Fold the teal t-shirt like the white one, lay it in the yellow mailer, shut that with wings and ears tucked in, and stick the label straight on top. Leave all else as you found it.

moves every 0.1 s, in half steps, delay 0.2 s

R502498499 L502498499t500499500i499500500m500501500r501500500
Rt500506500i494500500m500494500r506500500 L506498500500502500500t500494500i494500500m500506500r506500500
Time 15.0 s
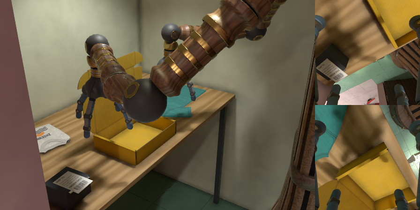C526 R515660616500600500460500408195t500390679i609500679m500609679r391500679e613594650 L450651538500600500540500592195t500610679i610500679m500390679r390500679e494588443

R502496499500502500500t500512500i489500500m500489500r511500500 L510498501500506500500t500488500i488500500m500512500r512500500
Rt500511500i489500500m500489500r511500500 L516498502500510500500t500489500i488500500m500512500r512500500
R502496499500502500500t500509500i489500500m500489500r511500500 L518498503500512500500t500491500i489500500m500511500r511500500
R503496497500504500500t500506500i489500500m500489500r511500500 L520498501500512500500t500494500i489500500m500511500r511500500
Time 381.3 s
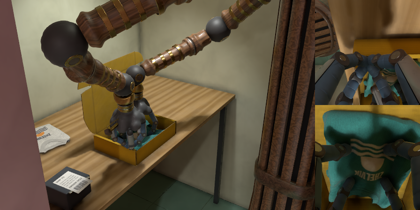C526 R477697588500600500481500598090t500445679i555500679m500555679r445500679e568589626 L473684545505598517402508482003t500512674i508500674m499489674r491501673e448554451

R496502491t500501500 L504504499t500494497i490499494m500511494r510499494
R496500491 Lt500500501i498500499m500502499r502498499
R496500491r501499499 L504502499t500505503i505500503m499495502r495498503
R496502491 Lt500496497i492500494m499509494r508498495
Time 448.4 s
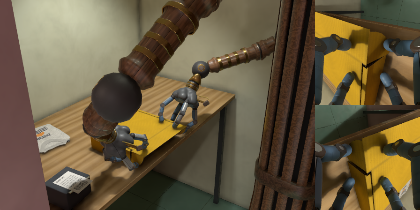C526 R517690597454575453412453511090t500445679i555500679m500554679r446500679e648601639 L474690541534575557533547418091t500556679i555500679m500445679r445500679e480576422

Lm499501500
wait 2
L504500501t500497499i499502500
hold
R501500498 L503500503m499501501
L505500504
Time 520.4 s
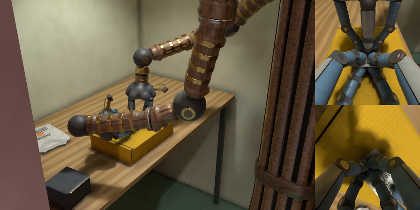C526 R479683596492599489443486419000t500492677i514500679m501510679r487502679e580587639 L467678579554537576573434481014t500516679i516500679m499483679r483499678e527621506

R504502499t500503499 L502498499
L499498496m501501499
Rt500497501i499501500m501498500r495501500 L496498491
Rt500497501 L494498486r501501500
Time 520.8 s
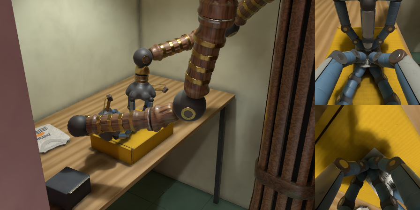C526 R479683596492599489443486419000t500492677i514500679m501510679r487502679e580587639 L467678579554537576573434481015t500517679i516500679m500482679r481500679e527621506

Rr494500501 L490496483m501503499r503500500
R502504499t500498500i504499500m501497499r494500500 L489496480
Ri504499500r496499500 L489496480m501504498
R504502501t500499500 L487494478m501505497
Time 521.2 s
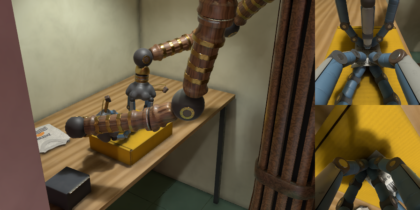C526 R479683595492599488443486419002t500489678i514502679m500511680r483503679e580587639 L465678576554537575573434480017t500517679i516500679m499481680r482500679e526621506

R504502501i506499501r496498501 L485490477498500501500
Rt500500498i496500496m501492494r505498496 L484484475497500503500m501504498
Rt500510493i481499488m500479485r520498488 L485476473497500503500m501502499
R502502499t500519486i468500477m500468474r532499478 L483472470495500505500
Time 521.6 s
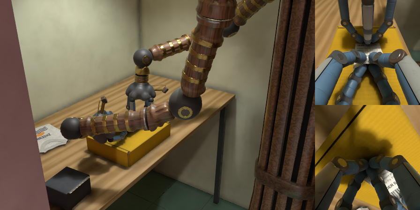C526 R479683596492599489443486419000t500489677i517501678m501509679r480503679e580587639 L462677572554538575573434481013t500517679i516500679m500485678r483500679e524620507

R502500499t500520486i468501477m500468474r529500479 L481470470493500504500e489500487
R502500501m500469475r527500480 L483468472493500504500t500503500i504500500m500496501r497500500e487502473
R502502501t500519487i470501478r527500481 L485470471495500505500t500509500i509500500m500489501r491500500e490502470
Ri470501478 L489472472495498503500t500514500i514500500m500481501r486500500e491502471
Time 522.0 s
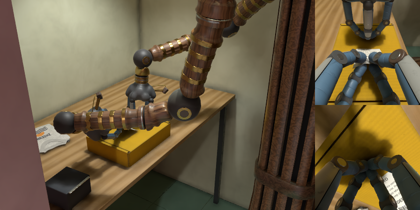C526 R479684596492599489443486419000t500491675i512499675m500505676r488501674e580587639 L457670565552544573576436485013t500517679i517500679m501485677r483500679e523621503

L490474475495496503500t500517500i518500500m499475499r483500500e495502474
Ri469501478 L490474476497496503500t500518500i519500500m499471498r481500500e496502476
Rt500514491i475501484m499475482r521499486 L490474476497496503500t500518500i520500500m499469497r481500500e496502478
R502504499t500508495i484500490m499483488r513499492 L492476475495496503500t500518500i519500500m500469497r481500500e496500478
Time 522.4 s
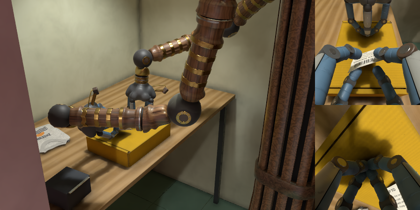C526 R479684596492599489443486419000t500491675i512499676m500505676r488501674e580587639 L454665559549548572578438489055t500536679i534500678m500461677r466500679e523622496

Rt500517488i472500479m499471477r525499482 L494476476495496503500t500513500i515500501m500475498r485500500e498500479
R502502501t500519487i470500478m499469475r527499480 L494478478495496503500m500484499e497500481
L493478479495498503500m500494501e495500482
Ri469501478 L495480482497498503500m500501502e496500484
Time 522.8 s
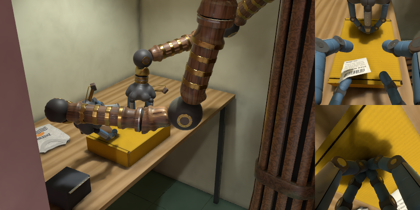C526 R479684595492599489443486419000t500491675i512499676m500505676r487500675e579587639 L452660553546552572579439494104t500554679i553500679m500430674r447500679e523622491

Rr527500480 L497484487498498501500m500506503e497500487
Rt500520487m500468475r528500480 L500490494m500509503
L501496496500500500500m500511503
Lm500511502
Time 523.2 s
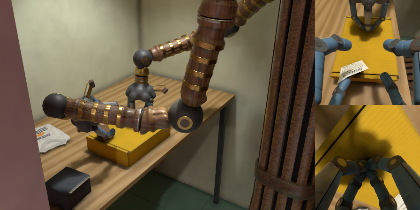C526 R479684596492599489443486419000t500491675i512499676m500505676r488500675e579587639 L450657551544555571580440496104t500554679i554500679m500431677r445500679e523622489

R502504499i469501477 Lm500510501
Lm500508500
R502502499 Lm500506500
Lm500504500
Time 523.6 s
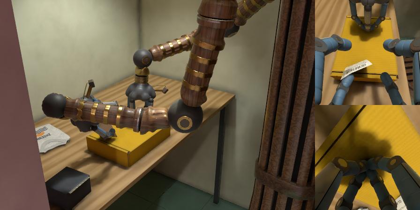C526 R479684596492599489443486419000t500492676i512499676m500505677r488500675e579587639 L450657550544555571580440496090t500554679i554500679m500444679r445500679e523622488

hold
hold
L504498501
Lm500499500
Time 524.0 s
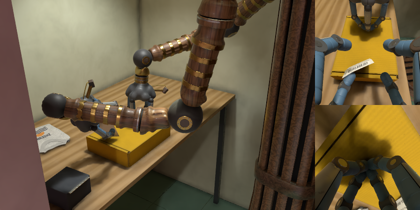C526 R479684596492599489443486419000t500492676i512499676m500505677r488500675e579587639 L450657550544554571580440496087t500554679i554500679m500448679r445500679e523622488

hold
Lm500498500
Lm500498500
Lm500498500
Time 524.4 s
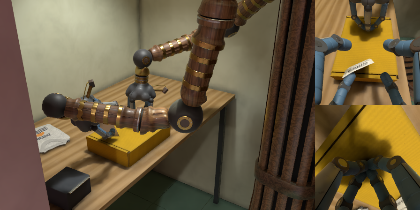C526 R479684596492599489443486419000t500492676i512499676m500505677r488500675e579587639 L450657550544554571580440496087t500554679i554500679m500448679r445500679e523622488

Lm500498500
hold
hold
hold
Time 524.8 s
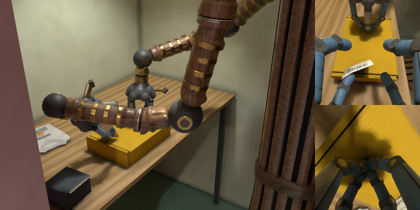C526 R479684596492599489443486419000t500492676i512499676m500505677r488500675e579587639 L450657550544554571580440496090t500554679i554500679m500445679r445500679e523622488

Lm500499499
Lt500497500i496500499m500504499r503500500
R504498501 L504494501t500492500i490500500m500510500r508500500
R504490501 L505492504502502501500t500488500i488500500m500511500r512500500e491498493
